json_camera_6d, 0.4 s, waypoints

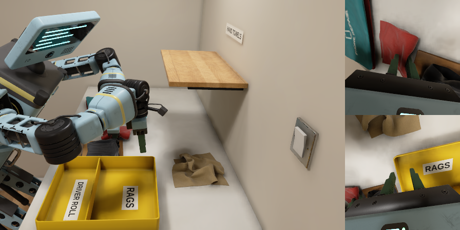R -105 108 1102, 7 91 42, 10 41 -91, 39. L -249 79 1361, -10 55 83, 6 84 -54, 21. Base. Camera 661, 5 -92 -40
{"right": {"position": [-0.105, 0.108, 1.102], "rotation": [0.992, -0.110, 0.061, 0.101, 0.408, -0.907], "gripper": 0.039}, "left": {"position": [-0.249, 0.079, 1.361], "rotation": [0.993, 0.005, 0.119, 0.061, 0.837, -0.544], "gripper": 0.021}, "base": [0.000, 0.000, 0.000]}

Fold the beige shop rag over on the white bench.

{"right": {"position": [-0.105, 0.108, 1.102], "rotation": [0.992, -0.110, 0.061, 0.101, 0.408, -0.907], "gripper": 0.039}, "left": {"position": [-0.243, 0.062, 1.326], "rotation": [0.994, -0.004, 0.110, 0.076, 0.751, -0.656], "gripper": 0.028}, "base": [0.000, 0.000, 0.000]}
